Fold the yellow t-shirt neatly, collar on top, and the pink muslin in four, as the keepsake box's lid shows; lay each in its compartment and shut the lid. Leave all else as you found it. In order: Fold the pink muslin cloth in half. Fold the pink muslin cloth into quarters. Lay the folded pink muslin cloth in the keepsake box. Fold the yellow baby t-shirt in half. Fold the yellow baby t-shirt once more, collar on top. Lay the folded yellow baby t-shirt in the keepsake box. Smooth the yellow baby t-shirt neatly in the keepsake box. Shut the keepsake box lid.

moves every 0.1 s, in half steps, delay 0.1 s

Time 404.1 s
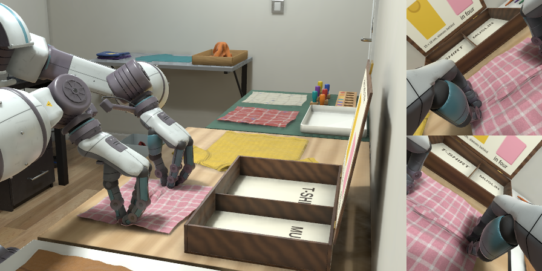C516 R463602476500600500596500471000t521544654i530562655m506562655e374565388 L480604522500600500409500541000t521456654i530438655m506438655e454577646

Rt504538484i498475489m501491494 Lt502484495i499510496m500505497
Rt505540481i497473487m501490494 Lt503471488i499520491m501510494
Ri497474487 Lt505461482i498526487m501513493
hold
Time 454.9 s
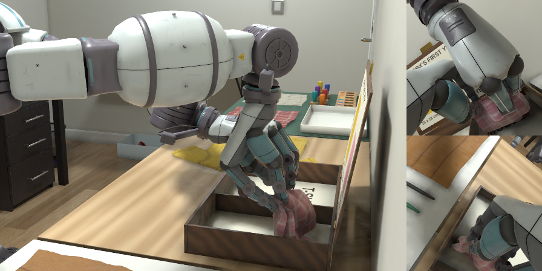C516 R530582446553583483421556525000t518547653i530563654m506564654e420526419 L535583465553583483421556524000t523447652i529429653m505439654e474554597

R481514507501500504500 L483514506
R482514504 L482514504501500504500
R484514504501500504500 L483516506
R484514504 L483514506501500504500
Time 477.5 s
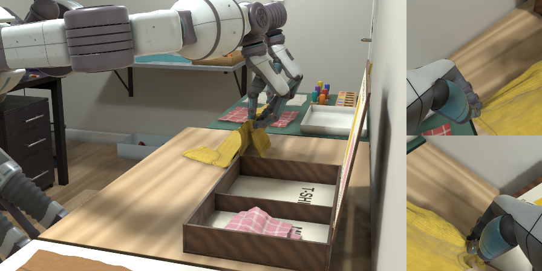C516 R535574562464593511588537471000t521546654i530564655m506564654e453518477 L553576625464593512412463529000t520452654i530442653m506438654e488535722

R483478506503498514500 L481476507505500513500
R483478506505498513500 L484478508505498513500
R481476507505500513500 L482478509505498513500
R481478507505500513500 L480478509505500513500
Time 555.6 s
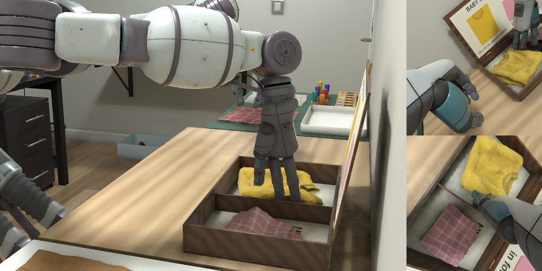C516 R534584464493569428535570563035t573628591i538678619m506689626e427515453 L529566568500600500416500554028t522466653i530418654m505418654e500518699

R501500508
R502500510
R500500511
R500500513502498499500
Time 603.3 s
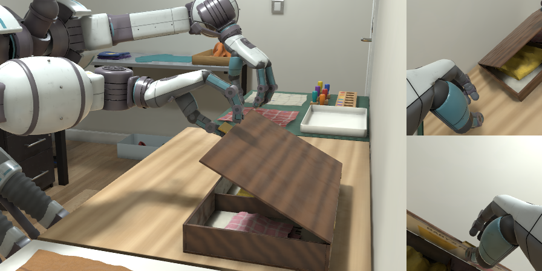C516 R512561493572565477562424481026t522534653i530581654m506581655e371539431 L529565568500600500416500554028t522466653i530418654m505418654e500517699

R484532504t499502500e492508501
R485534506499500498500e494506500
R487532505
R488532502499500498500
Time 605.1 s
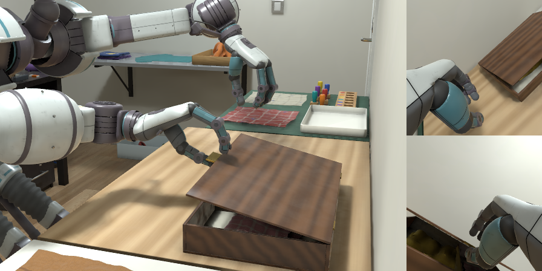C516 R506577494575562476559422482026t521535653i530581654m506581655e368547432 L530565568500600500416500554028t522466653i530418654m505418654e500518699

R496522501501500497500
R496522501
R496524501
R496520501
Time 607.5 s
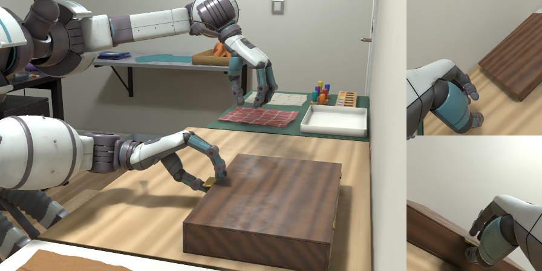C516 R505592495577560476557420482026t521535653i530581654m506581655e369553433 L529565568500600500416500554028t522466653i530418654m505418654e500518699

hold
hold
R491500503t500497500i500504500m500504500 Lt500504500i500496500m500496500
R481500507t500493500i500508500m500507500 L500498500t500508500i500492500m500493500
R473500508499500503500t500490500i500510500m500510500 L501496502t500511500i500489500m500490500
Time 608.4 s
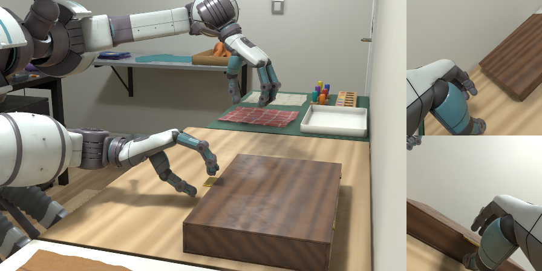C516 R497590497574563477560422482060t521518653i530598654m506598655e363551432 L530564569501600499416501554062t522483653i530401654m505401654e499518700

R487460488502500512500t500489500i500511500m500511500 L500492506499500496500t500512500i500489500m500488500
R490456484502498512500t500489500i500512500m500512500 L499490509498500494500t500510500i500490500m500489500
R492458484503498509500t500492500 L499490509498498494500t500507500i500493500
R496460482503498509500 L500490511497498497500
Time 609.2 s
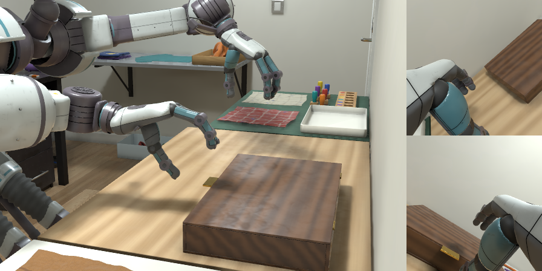C516 R494575490564574481572433480090t521503653i530613654m506613655e351540431 L530560573507600495415508553090t521497653i530387655m505387654e497518706

R495466476503496508500 L501488515498498494500
R495466476503498509500 L501488515
R497466474503498509500 L502490516497500497500
R497466474503498509500 L502490516496500495500
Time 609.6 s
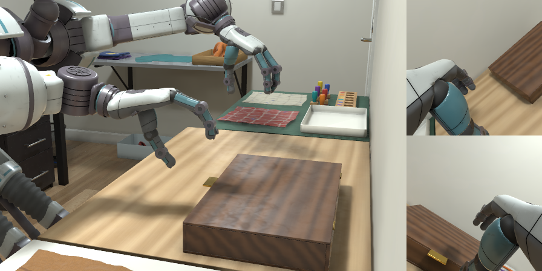C516 R493569486560578484576438480090t521503653i530613654m506613655e347537431 L530558576510599494415511552090t521497653i530387655m505387654e495518708

R497466474502498510500 L502490516498498494500
R496468472502496510500 L501490515499498496500
R498470471502496510500e486492503 L501490515499498496500e489492517
R498472471502496512500e483488500 L501490515496498495500
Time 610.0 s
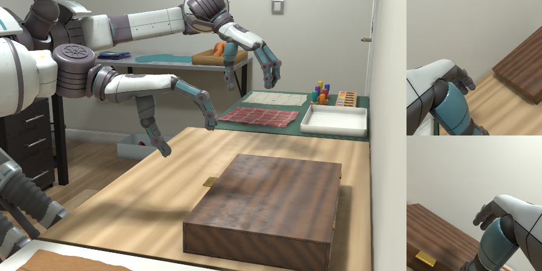C516 R492562480555583487580444481090t521503653i530613654m506613655e342534432 L531556579513599492415515551090t521497653i530387655m505387654e493518712

R498470471502496512500e485486501 L501488515
R497470469502496512500 L500488513498498494500
R497474469503496514500 L500490513498498494500
R498474467502496512500 L500490513
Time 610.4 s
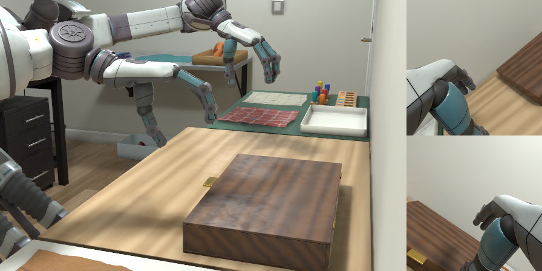C516 R491556474548587489586451483090t521503653i530613654m506613655e339531432 L531554582517598491415519549090t521497653i530387655m505387654e491517715

R500472466502496512500 L503488514497498497500
R499474468504496511500 L500490513496498495500
R499478473503496509500 L500492511
R501484478501496508500 L499494509499500496500
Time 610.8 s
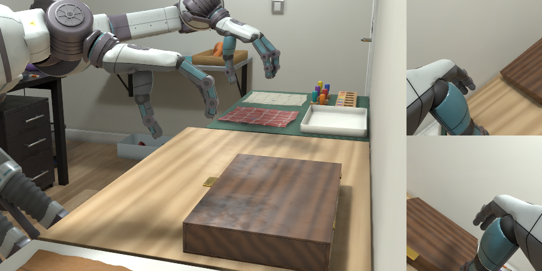C516 R490551467540592493590460485090t521503653i530613654m506613655e339530432 L531551584520597488415523548090t521497653i530387655m505387654e488518719

R500488483 L500494506
R501494491501500502500 L501498504
hold
R500500500
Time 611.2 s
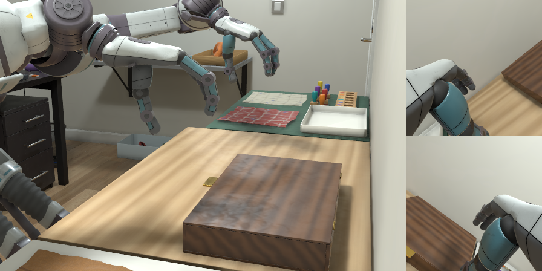C516 R490549464538592494591462485090t521503653i530613654m506613655e339530432 L531550585521597488416524548090t521497653i530387654m505387654e488518720

hold
hold
hold
hold
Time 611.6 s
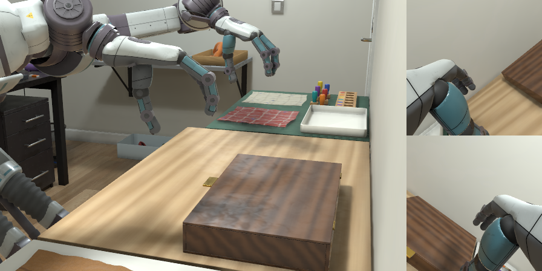C516 R490549464538592494591462485090t521503653i530613654m506613655e339530432 L532550585521597488416524548090t521497653i530387655m505387654e488518720

hold
hold
hold
hold
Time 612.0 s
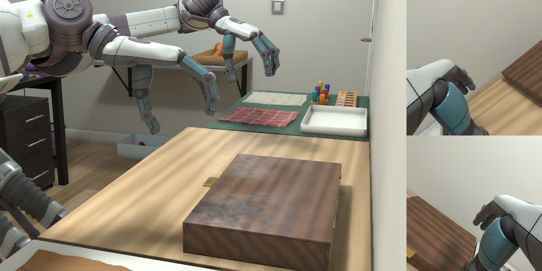C516 R490549464538592494591462485090t521503653i530613654m506613655e339530432 L532550585521597488416524548090t521497653i530387655m505387654e488518720

done
